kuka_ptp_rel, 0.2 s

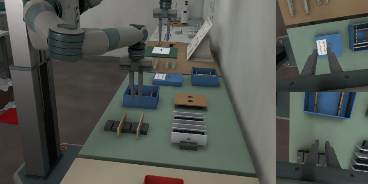R joints 80 57 -88 124 -98 87 -23, 494 -281 99, 0 1 -100, 100 0 0, 20. L joints 120 44 -120 110 -72 75 -31, 566 248 238, 0 -1 -100, 100 0 0, 30. Torso joints 708. Base. Camera 665 -1353 557, -14 92 -38, 99 16 2

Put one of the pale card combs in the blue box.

R: PTP_REL {A1 -0.80, A2 7.29, A3 0.45, A4 0.51, A5 0.25, A6 -1.11, A7 -6.71}
L: PTP_REL {A1 -0.03, A2 -0.02, A3 0.00, A4 -0.06, A5 0.01, A6 0.00, A7 -0.04}
